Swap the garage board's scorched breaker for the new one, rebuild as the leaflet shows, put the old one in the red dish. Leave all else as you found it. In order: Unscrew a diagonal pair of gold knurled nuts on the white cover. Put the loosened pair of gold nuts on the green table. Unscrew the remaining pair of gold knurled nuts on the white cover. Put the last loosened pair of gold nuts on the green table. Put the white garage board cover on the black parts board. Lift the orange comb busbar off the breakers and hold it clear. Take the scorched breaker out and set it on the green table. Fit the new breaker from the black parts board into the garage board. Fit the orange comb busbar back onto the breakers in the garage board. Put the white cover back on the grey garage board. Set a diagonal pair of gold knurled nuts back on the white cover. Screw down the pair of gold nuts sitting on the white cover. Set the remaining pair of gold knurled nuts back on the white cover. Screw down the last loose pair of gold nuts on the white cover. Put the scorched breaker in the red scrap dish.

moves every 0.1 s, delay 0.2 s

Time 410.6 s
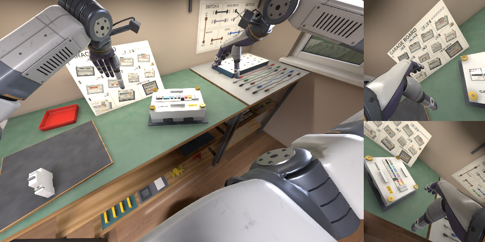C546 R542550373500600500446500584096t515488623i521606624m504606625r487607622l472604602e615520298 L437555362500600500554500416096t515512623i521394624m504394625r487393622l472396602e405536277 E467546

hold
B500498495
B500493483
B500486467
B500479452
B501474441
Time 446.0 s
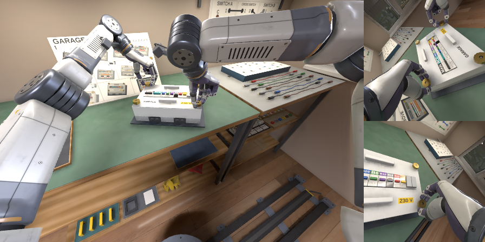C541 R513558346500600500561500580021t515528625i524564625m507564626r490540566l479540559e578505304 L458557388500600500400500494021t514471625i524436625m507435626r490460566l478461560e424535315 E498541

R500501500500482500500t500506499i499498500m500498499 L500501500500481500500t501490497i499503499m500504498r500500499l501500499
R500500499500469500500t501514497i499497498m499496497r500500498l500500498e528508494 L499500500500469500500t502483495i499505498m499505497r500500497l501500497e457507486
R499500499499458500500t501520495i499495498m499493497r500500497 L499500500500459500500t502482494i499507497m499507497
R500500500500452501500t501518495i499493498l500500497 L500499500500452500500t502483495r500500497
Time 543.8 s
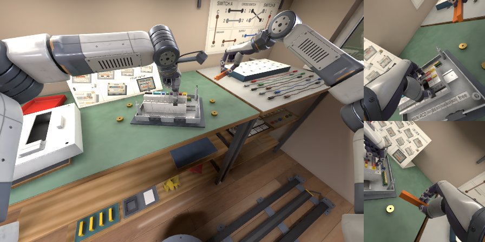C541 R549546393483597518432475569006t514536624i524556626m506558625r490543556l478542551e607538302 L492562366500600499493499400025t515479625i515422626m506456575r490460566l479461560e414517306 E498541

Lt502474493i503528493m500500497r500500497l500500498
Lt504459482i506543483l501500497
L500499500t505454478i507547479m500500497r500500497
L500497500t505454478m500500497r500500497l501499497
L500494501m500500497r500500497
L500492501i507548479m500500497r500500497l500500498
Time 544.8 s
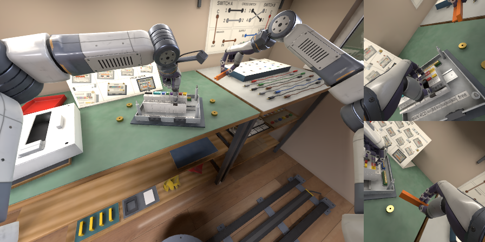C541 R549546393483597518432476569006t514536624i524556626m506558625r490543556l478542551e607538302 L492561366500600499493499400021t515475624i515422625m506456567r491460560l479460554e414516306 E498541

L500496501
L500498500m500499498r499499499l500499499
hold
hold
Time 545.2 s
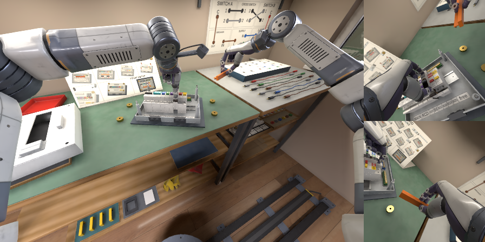C541 R549546393483597518432476569006t514536624i524556626m506558625r490543556l478542551e607538302 L492558366500600499493499400021t515474624i515422625m506456564r491459557l478459552e415516305 E498541

Lr500499499
L500498500t505461483i507547482m500500499
L500490500t504468487i505540487r500499499l500499499
L500481500t503474491i504534491r500499499
L500474500t502477493i502531493
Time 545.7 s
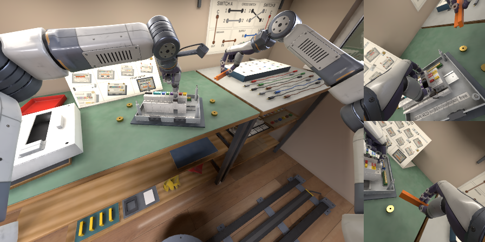C541 R549546393483597518432476569006t514536624i524556626m506558625r490543556l478542551e607538302 L492558366500600499493499400021t515474624i515422625m506455563r490458556l478459551e415515305 E498541

L502468499t500479494i499527494
L500467499t501479494i502524494
L498468499t502479494i503522495e505486493
L492475498500499500500t502480495
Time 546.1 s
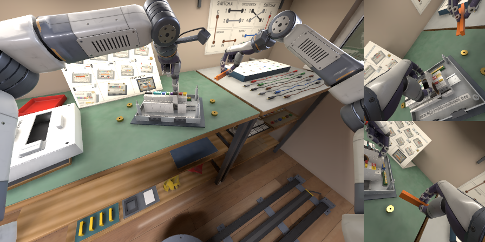C541 R549546393483597518432475569006t514536624i524556626m506558625r490543556l478542551e607538302 L492547366500600499493499400023t516478624i515424625m506455562r490457555l478458550e417511304 E498541

L485482496501498500500t501481495i503520496
L472491492500497500500
L460497488500496500500
L451500485500494500500t501482496i502519496e460502481
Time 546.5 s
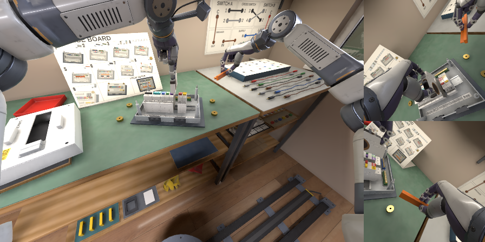C541 R549546393483597518432475569006t514536624i524556626m506558625r490543556l478542551e607538302 L488538365500600500495500400023t516478624i516424625m506455562r490457555l478458550e413508300 E498541

L447501484500494500500e458503477
L445502483500494500500i501519496e458507475
L445502483499494500500e459510474
L444501484499493500500e462511473
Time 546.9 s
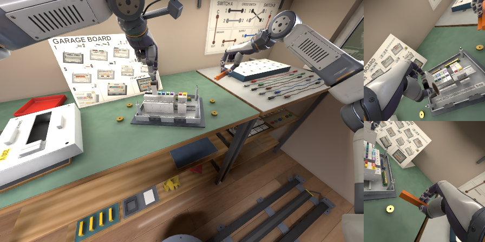C541 R549546393483597518432475569006t514536624i524556626m506558625r490543556l478542551e607538302 L468538359500600500502500400024t516478624i516424625m506455562r490457555l478458550e396510292 E498541

L444501484500493500500e464512472
L445501483500494501500e466514470
L446501483500494501500e469515470
L446502484499494500500e472517470
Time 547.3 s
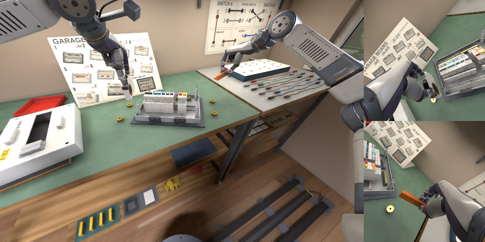C541 R549546393483597518432475569006t514536624i524556626m506558625r490543556l478542551e607538302 L444539352501600500512500401024t516478624i514424625m506455562r490457555l478458550e380516280 E498541

L447502485499494500500e474518470
L453502486500495500500e480516474
L461503488500495501500
L472508491500496501500
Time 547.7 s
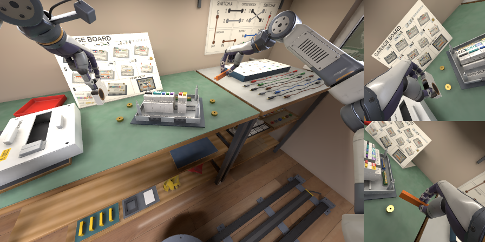C541 R549546393483597518432475569006t514536624i524556626m506558625r490543556l478542551e607538302 L425539346501600500519500402024t516478624i514424625m506455562r490457555l478458550e371521270 E498541

L483516495t500482496
L491529498
L497539500
Rt504518494i498492497m499494498 L500541500
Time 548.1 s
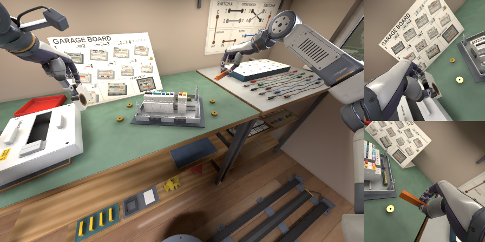C541 R549546393483597518432475569006t514536624i524556626m506558625r490543556l478542551e607538302 L412543343500600500524500403024t516478624i514424625m506455562r490457555l478458550e365527263 E498541

L501537499
L501527499
L500519500e498504496
Rt503517493i499490496 L500513500
